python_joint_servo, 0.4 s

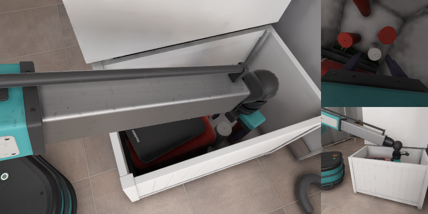R joints 34 71 345 0 -71 -14, 729 -457 197, 0 0 -100, -34 -94 0, 88. Torso joints 225. Camera 342 -410 897, 40 22 -89, 59 -81 6
arm.servo_j([0.593, 1.242, 0.345, 0.003, -1.244, -0.247])
arm.gripper.move(0.088)
torso.move(0.225)

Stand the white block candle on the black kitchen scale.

arm.servo_j([0.593, 1.194, 0.360, 0.003, -1.195, -0.247])
